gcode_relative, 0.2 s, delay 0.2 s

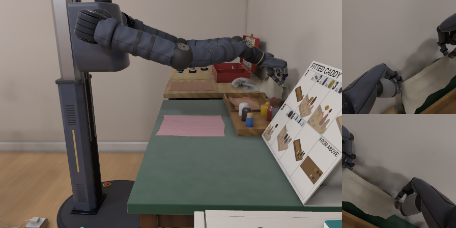R 798 8 890, 35 12 -93, 93 1 36, 0, tips 13 39 123, 17 52 124, 7 45 63, -10 43 56, -22 42 51. L 792 188 894, 34 -15 -93, -93 8 -35, 0, tips 15 -57 118, 24 -58 127, 5 -38 117, -10 -44 55, -22 -42 50. Base. Camera 453 -1313 1150, -10 95 -29, 100 9 -3

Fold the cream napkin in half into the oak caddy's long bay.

T1 G91 G1 X0.8 Y1.1 Z3.6 A0.0 B0.0 C-0.3 S0.0
T2 G91 G1 X2.4 Y0.0 Z3.2 A-0.2 B-0.4 C-3.2 S0.0
